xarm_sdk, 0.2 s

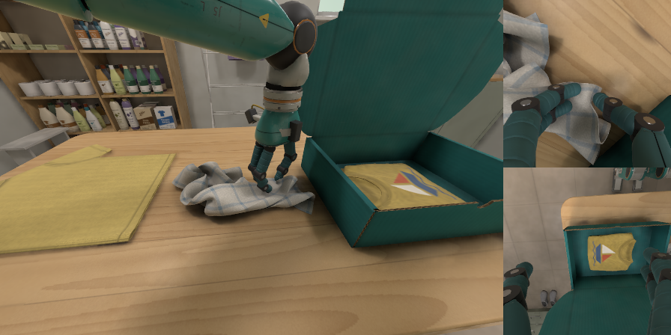R 331 -409 277, 0 0 -100, 0 100 0, 126, tips 0 -75 146, 12 74 147, -12 74 147. L 469 -82 18, 0 1 -100, 54 -84 -1, 19, tips 0 16 145, 12 -15 146, -12 -25 145. Base. Head -6 34. Camera 196 -9 237, 82 -8 -56, -10 -100 0
right.set_servo_cartesian([330.9, -408.7, 277.0, -180.0, 0.2, -180.0])
right.set_gripper_position(850)
right.move_thumb(0.0, -74.9, 145.6)
right.move_index(11.5, 73.6, 146.7)
right.move_middle(-11.5, 73.6, 146.7)
left.set_servo_cartesian([468.6, -82.1, 17.5, -179.6, -0.3, 33.0])
left.set_gripper_position(126)
left.move_thumb(0.0, 15.5, 145.0)
left.move_index(11.5, -15.2, 146.4)
left.move_middle(-11.5, -25.2, 145.3)
base.move(0.0, 0.0, 0.0)
head.move(-5.7, 34.4)

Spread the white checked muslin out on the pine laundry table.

right.set_servo_cartesian([331.4, -408.8, 276.9, -180.0, 0.1, -180.0])
left.set_servo_cartesian([468.8, -82.0, 14.0, -179.9, -0.4, 33.0])
left.set_gripper_position(96)
left.move_thumb(0.0, 11.5, 145.0)
left.move_index(11.5, -10.8, 146.4)
left.move_middle(-11.5, -26.6, 146.5)
